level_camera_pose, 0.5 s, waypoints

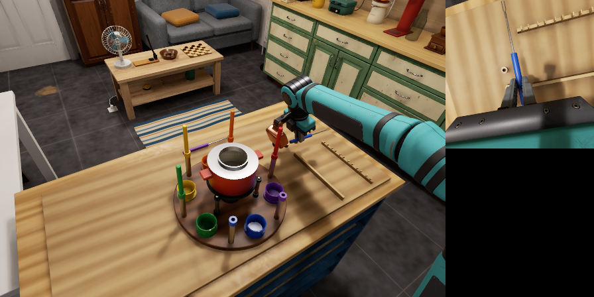R 306 644 764, 27 95 16, 50 0 -87, 12. Camera 726, 2 68 73, 100 -3 0
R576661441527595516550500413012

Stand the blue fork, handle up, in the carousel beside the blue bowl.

R566619415481597489550500414000
